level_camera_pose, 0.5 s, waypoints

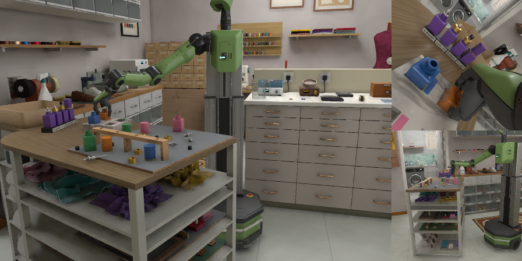R -486 319 1718, 6 97 23, -96 -1 27, 39, tips 15 18 124, 24 73 126, 7 72 125, -10 43 56. Base. Camera 1260, 0 24 97, 100 2 0
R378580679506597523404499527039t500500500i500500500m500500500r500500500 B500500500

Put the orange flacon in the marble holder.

R378580679506597523404500527054t500493500i500508500m500508500r500499503
